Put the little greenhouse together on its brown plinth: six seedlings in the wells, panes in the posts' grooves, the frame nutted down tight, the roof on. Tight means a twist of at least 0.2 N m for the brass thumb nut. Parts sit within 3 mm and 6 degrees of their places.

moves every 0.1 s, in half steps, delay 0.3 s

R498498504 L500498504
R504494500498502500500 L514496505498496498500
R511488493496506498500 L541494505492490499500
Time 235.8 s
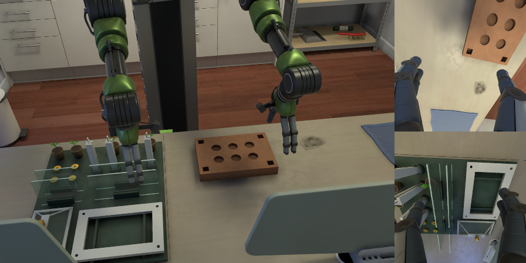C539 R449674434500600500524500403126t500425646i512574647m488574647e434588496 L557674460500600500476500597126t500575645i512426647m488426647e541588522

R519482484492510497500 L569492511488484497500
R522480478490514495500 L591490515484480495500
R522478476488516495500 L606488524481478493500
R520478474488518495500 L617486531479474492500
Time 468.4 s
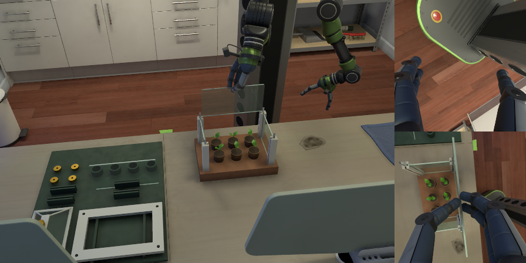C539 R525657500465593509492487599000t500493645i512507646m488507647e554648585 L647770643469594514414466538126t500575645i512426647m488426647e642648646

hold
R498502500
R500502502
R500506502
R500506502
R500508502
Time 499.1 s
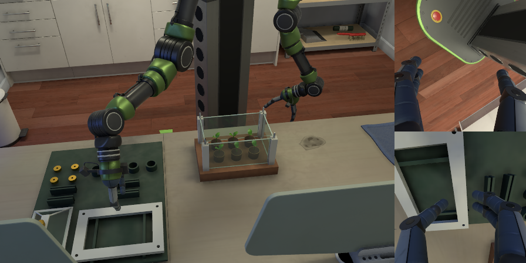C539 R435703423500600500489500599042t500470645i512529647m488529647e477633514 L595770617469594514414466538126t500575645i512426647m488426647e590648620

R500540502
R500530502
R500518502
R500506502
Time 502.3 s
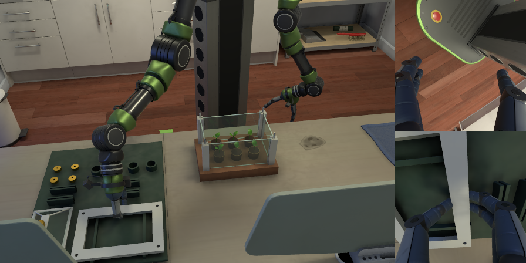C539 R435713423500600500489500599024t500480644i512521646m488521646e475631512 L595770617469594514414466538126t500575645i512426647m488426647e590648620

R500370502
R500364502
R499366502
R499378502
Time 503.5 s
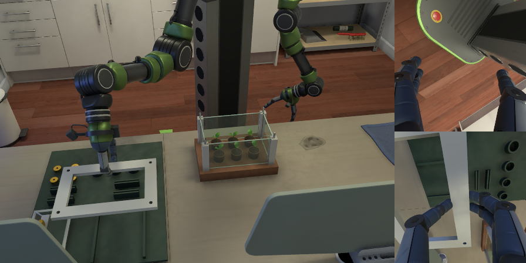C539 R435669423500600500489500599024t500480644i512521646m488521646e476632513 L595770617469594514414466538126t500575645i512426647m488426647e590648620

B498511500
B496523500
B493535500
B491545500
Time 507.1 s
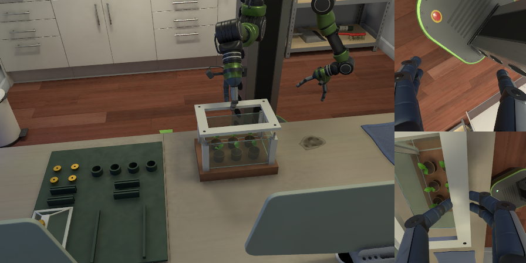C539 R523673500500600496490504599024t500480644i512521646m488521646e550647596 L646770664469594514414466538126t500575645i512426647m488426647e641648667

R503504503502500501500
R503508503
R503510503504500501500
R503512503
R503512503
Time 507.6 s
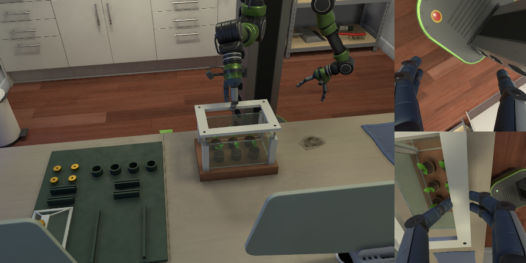C539 R523674500500600497489503599024t500480644i512521646m488521646e550647596 L646770664469594514414466538126t500575645i512426647m488426647e641648667

R500512502502500500500
R500512502
R500512502
R500512502
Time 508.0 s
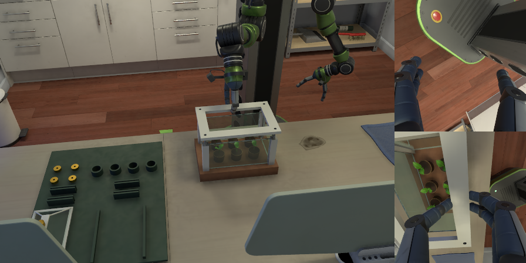C539 R524677500500600499490501599024t500480644i512521646m488521646e550647596 L646770664469594514414466538126t500575645i512426647m488426647e641648667

R500512502498500500500
R500512502
R499512502
R499512504
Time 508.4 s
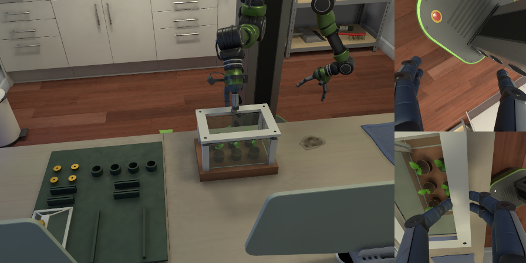C539 R524679500500600499489501599024t500480644i512521646m488521646e550648596 L646770664469594514414466538126t500575645i512426647m488426647e641648667

R499512504
R500510502
R500506502
hold
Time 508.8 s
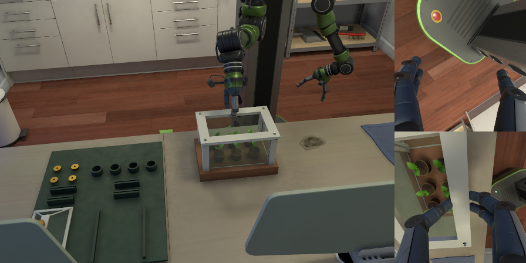C539 R524682500500600499489501599024t500480644i512521646m488521646e550648597 L646770664469594514414466538126t500575645i512426647m488426647e641648667

hold
R500500502500500500500t500517494i500485495m500485495
Rt500505499i500495499m500495499
Rt500499500i500501500m500501500
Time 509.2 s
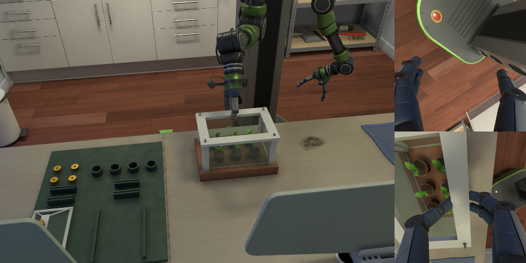C539 R524683500500600499489501599024t500479644i512521646m488521646e550648597 L646770664469594514414466538126t500575645i512426647m488426647e641648667

Rt500498500i500502500m500502500
Rt500497500i500503500m500503500
Rt500496500i500505500m500505500
Rt500494500i500506500m500506500
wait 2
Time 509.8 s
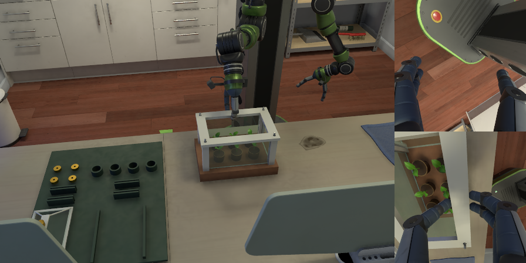C539 R524683500500600499489501599032t500475645i512524646m488524646e550648597 L646770664469594514414466538126t500575645i512426647m488426647e641648667

hold
Rt500499500
hold
Rt500499501
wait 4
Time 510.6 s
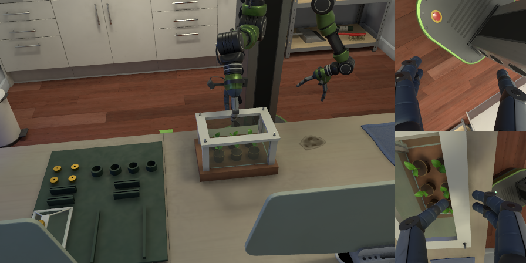C539 R524683500500600499489501599042t500470646i512529646m488529646e551648597 L646770664469594514414466538126t500575645i512426647m488426647e641648667

R500500502
hold
hold
R499500502
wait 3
R500498502
R500490502e500492500 L500492502e500492500
R500478502e500480500 L500478502e500480500
R500462502e500462500 L500462502e500462500
R500448502e500452498 L500448500e496452501
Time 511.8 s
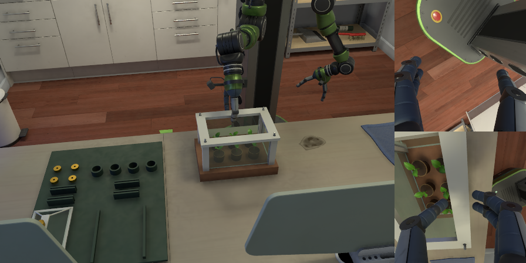C539 R524683500500600499489501599042t500470646i512529646m488529646e551647598 L646769664469594514414466538126t500575645i512426647m488426647e641648667

R500434502e499446496 L498436500e485446506
R500432502e499446496 L499436502e485444506
R500438502e500446498 L499440502e491446504
R499444502e500448500 L500446502e500448500
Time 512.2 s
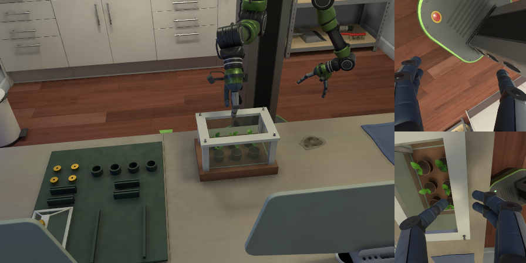C539 R524675500500600499489501599042t500470646i512529646m488529646e550640597 L646761664469594514414466538126t500575645i512426647m488426647e640640667

R500448502e500448500 L500448500e502448500
R500448502e500448500 L500448500e502448500
R500448502e500448500 L500450502e504448499
R499446502e500448500 L500448502e502448500
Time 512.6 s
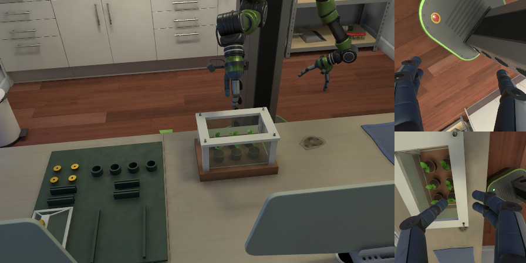C539 R524665500500600499489501599042t500470646i512529646m488529646e550631597 L646751664469594514414466538126t500575645i512426647m488426647e639631668

R499448502e500448500 L500448502e502448500
R500446502e500448500 L500446502e500448500
R500448502e500448500 L500448502e502448500
R500454502e500448502 L500456502e511448495
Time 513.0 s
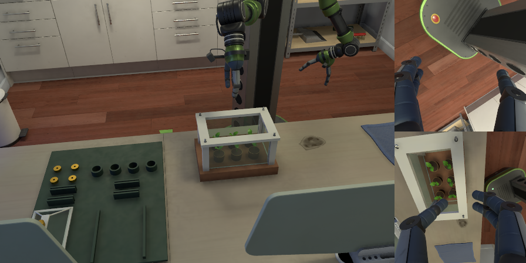C539 R524656500500600499489501599042t500470646i512529646m488529646e550622597 L646742664469594514414466538126t500575645i512426647m488426647e639622668

R500466502e500454502 L500468500e520456491
hold
hold
hold
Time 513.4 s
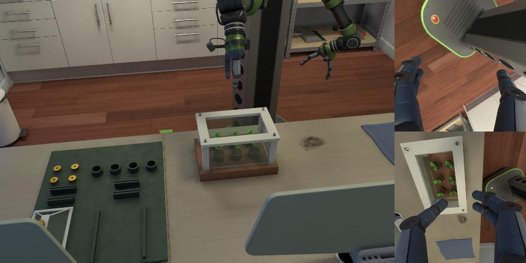C539 R524648500500600499489501599042t500470646i512529646m488529646e550613597 L646735664469594513414466538126t500575645i512426647m488426647e640613667

hold
hold
B500497500
L500500502 B500491500
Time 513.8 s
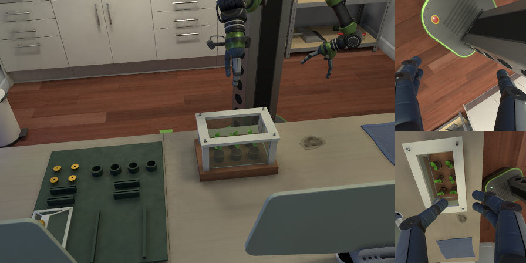C539 R524648500500600499489501599042t500470646i512529646m488529646e551612598 L646734664469594514414466538126t500575645i512426647m488426647e641612667

B499482500
B498473500
B498465500
B498459500
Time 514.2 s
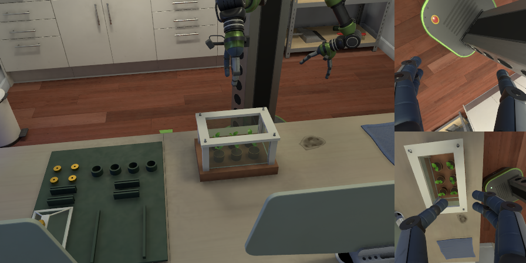C539 R522647499499600499489501599042t500470646i512529646m488529646e547612596 L644734662468594513414466538126t500575645i512426647m488426647e638612665

B497453500
B497447499
B497443499
B497440500
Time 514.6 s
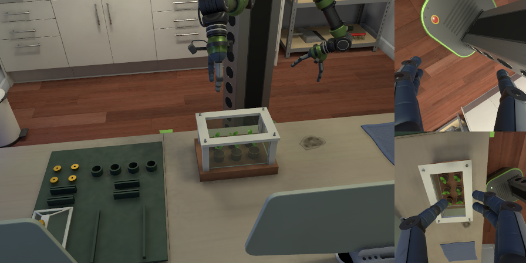C539 R505647490499600499490501599042t500470646i512529646m488529646e532612587 L628734654469594514414466538126t500575645i512426647m488426647e623612656

B497438500
B497437500
B497437500
B497439500
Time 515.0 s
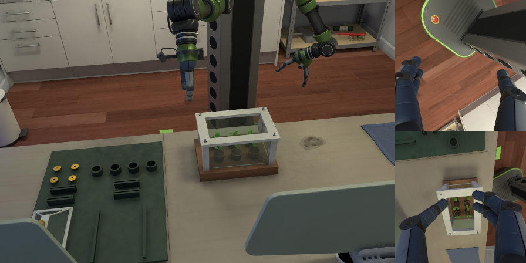C539 R482647478499600499490501599042t500470646i512529646m488529646e509612575 L605734641469594514414466538126t500575645i512426647m488426647e600612644

B497442499
B497446499
B497451500
B497457500
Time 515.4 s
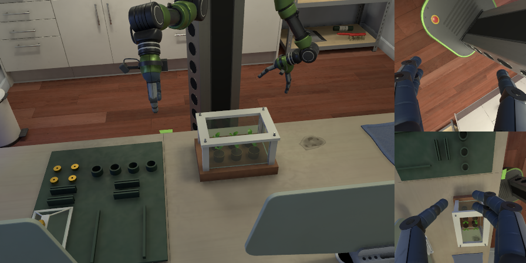C539 R458648465500600499490501599042t500470646i512529646m488529646e486612562 L581734628469594514414466538126t500575645i512426647m488426647e576612631

B498464500
B499471500
B499479500
B499488500
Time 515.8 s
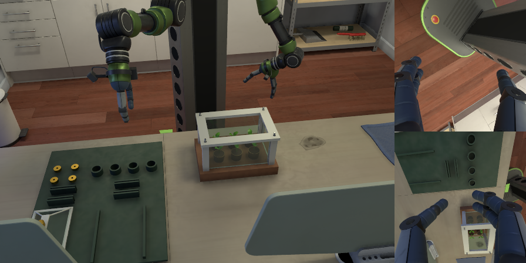C539 R441648456500600499490501599042t500470646i512529646m488529646e469612553 L564734619469594514414466538126t500575645i512426647m488426647e560612622

hold
R503496505
hold
hold
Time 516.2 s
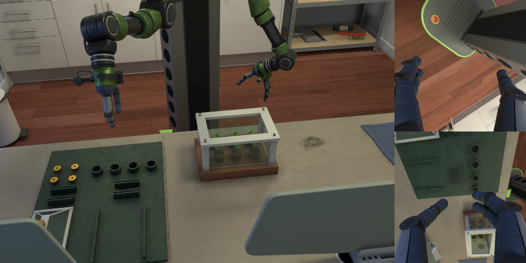C539 R436648453500600499490501599042t500470646i512529646m488529646e463612550 L559734616469594514414466538126t500575645i512426647m488426647e554612619

hold
R483518506500504500500
R468534512500508500500
R450556523500512500500
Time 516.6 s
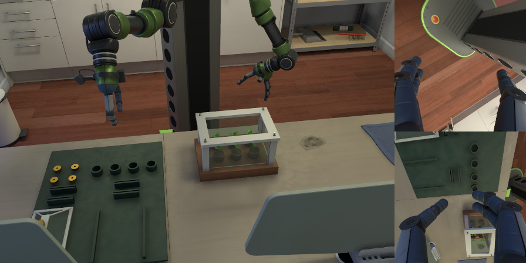C539 R437647453499600499490501599042t500470646i512529646m488529646e463612550 L560734616469594514414466538126t500575645i512426647m488426647e554612619

R439572527500516500500
R426586533500520500500
R418594536500524500500
R412600538500526500500
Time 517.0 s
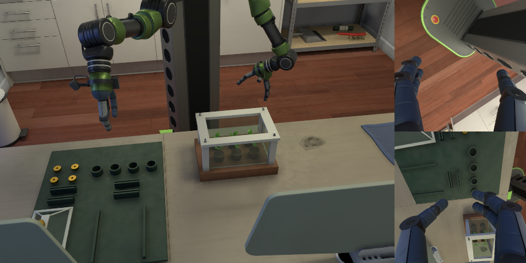C539 R429656456500600499496501600042t500470646i512529646m488529646e463612552 L559734616469594514414466538126t500575645i512426647m488426647e554612619

R412602538500528500500
R412602536500530502500
R412600536500530502500
R412600536500528502500
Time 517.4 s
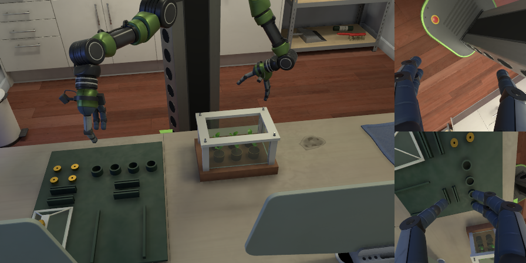C539 R415673461501600500511500599042t500470646i512529646m488529646e462612552 L559734616469594514414466538126t500575645i512426647m488426647e554612619

R412600536500526502500
R416596535500524502500
R423588531500522502500
R434574526499518502500
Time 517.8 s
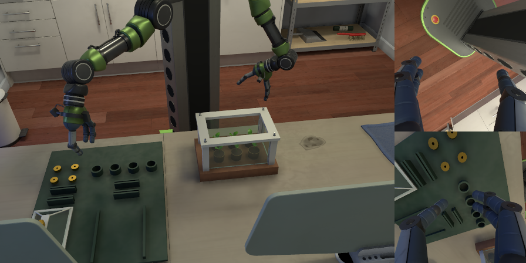C539 R400690467501600500527500596042t500470646i512529646m488529646e458611548 L559734616469594514414466538126t500575645i512426647m488426647e554612619

R448556523499514502500
R469534516
hold
R497502503500502500500
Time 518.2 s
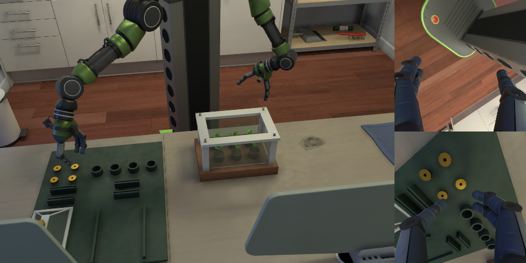C539 R388704472501600500538500592042t500470646i512529646m488529646e450609542 L559734616469594514414466538126t500575645i512426647m488426647e554612619

R500498502
hold
hold
hold
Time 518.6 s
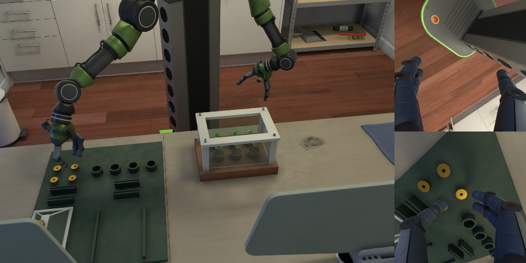C539 R386706473500600500540500592042t500470646i512529646m488529646e448609541 L559734616469594514414466538126t500575645i512426647m488426647e554612619

R500512502t500503500i500497500m500497500
R500526502t500506499
R500538502t500503500
R502542501t500507498i500496499m500496499
R502540501t500499500i500500501m500500501
R500532502
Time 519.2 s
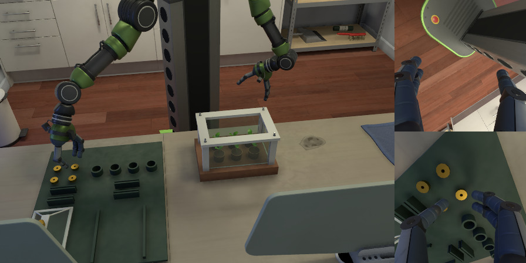C539 R386709473500600500540500592037t500473645i512527646m488527646e446608539 L559734616469594514414466538126t500575645i512426647m488426647e554612619

R500518502i500501501m500501501
hold
hold
hold
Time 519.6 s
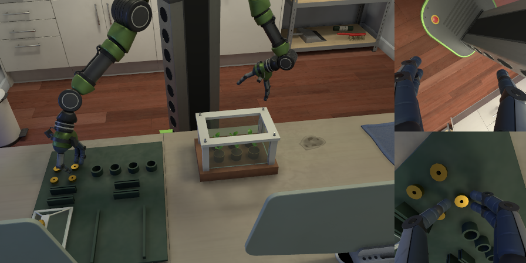C539 R386716473501600500540500592036t500474645i512526647m488526647e442606535 L559734616469594514414466538126t500575645i512426647m488426647e554612619

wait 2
Rt500508500i500491499m500491499
Rt500511501i500487500m500487500
Rt500511501
Rt500502499i500497499m500497499
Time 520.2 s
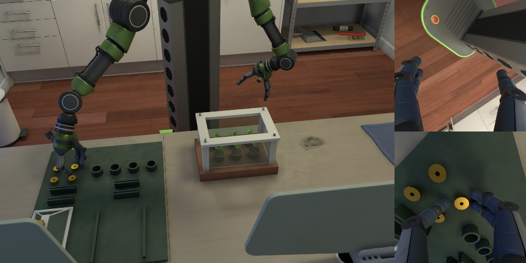C539 R386716473500600500540500592036t500473645i512526647m488526647e442606535 L559734616469594514414466538126t500575645i512426647m488426647e554612619

Rt500505497i500496498m500496498
Rt500509496i500494497m500494497
hold
R500498502500498502500t500507498
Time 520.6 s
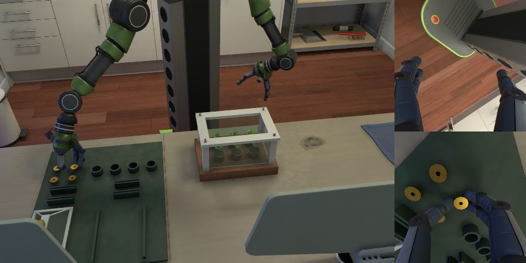C539 R386716473500600500540500592018t500481646i512516647m488517647e442606535 L559734616469594514414466538126t500575645i512426647m488426647e554612619

Rm500493498
hold
hold
hold
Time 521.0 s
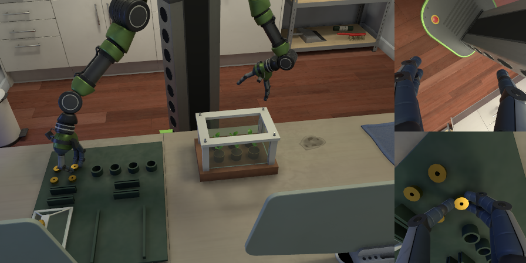C539 R386716473500600500540500592016t500483645i512516646m488516646e442606535 L559734616469594514414466538126t500575645i512426647m488426647e554612619

R506478501
R515458501500496500500
R539442501500486500500
R564436501500474500500
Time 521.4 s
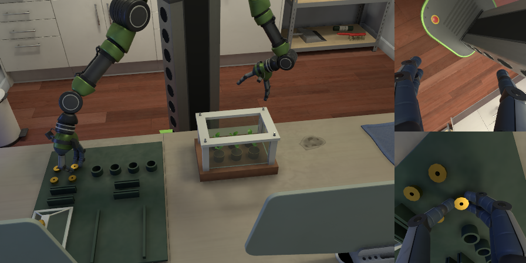C539 R386716473500600500539500592016t500483645i512516646m488516646e443607536 L559734616469594514414466538126t500575645i512426647m488426647e554612619

R587440501500462500500
R597446501500456500500
R601452500500454498500
R599456501500454498500
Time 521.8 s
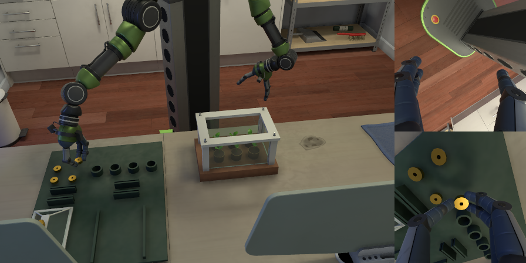C539 R395706473499600500527500596016t500483645i512516646m488516646e454610545 L559734616469594514414466538126t500575645i512426647m488426647e554612619

R597458499500454498500
R595460500500454498500
R593460500500454498500
R590462499500454498500
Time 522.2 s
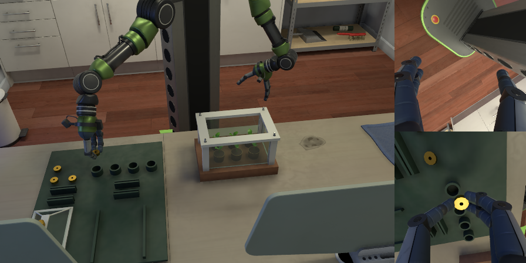C539 R412698472499600500500500600016t500483645i512516646m488516646e463612554 L559734616469594514414466538126t500575645i512426647m488426647e554612619

R588462499500454498500
R586464499500454498500
R584464500500454498500
R584466500500454498500
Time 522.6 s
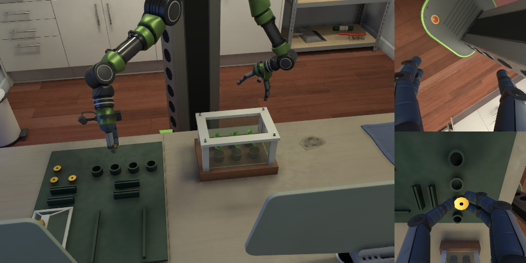C539 R428691472499600500473500596016t500483645i512516646m488516646e467612560 L559734616469594514414466538126t500575645i512426647m488426647e554612619

R584468500500454500500
R584468500500454500500
R584470500500454498500
R582470498501454498500
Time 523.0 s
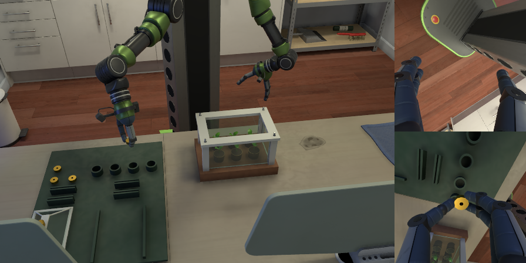C539 R443686472499600500448500585016t500483645i512516646m488516646e469612564 L559734616469594514414466538126t500575645i512426647m488426647e554612619

R582472498501454498500
R582472500500454498500
R582472500500454498500
R582474500500454498500
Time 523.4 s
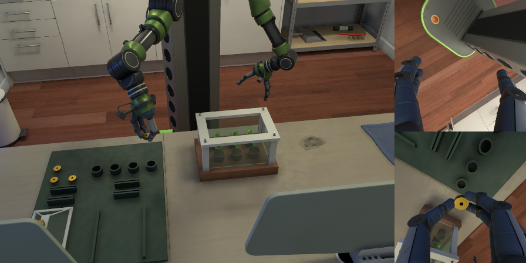C539 R457681471499600500427499568016t500483645i512516646m488516646e468612565 L559734616469594514414466538126t500575645i512426647m488426647e554612619

R584474498502454500500
R584476498502454500500
R584476500500454498500
R584476500500454498500
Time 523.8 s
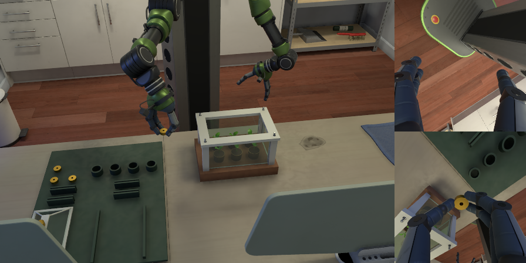C539 R471676471499600500411499545016t500483645i512516646m488516646e467612564 L559734616469594514414466538126t500575645i512426647m488426647e554612619

R584476500500454498500
R586478499501454498500
R587480501502454500500
R588480499502454500500
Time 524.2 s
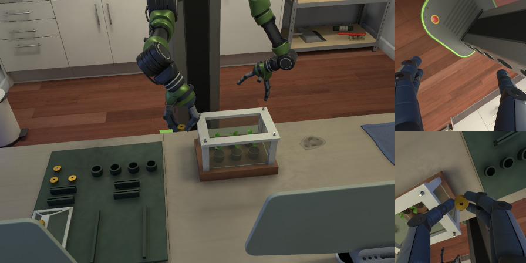C539 R486672471499600500402499520016t500483645i512516646m488516646e466612560 L559734616469594514414466538126t500575645i512426647m488426647e554612619

R589482501500454500500
R590482499500454498500
R591482500500454498500
R593482500501454498500
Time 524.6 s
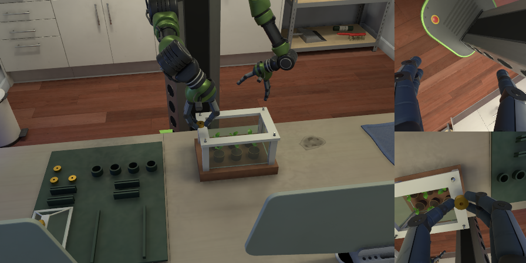C539 R501669470499600500400499492016t500483645i512516646m488516646e467612554 L559734616469594514414466538126t500575645i512426647m488426647e554612619

R595482500501456498500
R597484499501456498500
R599484500500454500500
R603484501500454500500
